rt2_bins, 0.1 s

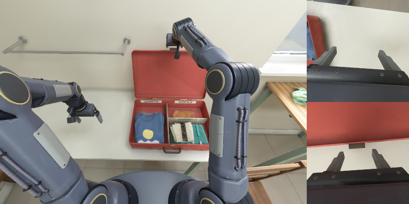R 765 -121 468, 75 -1 -66, 2 100 0, 71. L 412 340 230, 0 0 -100, 1 100 0, 108. Base. Head 0 50. Camera 51 1 821, 64 0 -77, 0 -100 0

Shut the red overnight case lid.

0 130 128 127 128 128 128 90 128 128 128 128 128 128 4 128 128 128 128 128
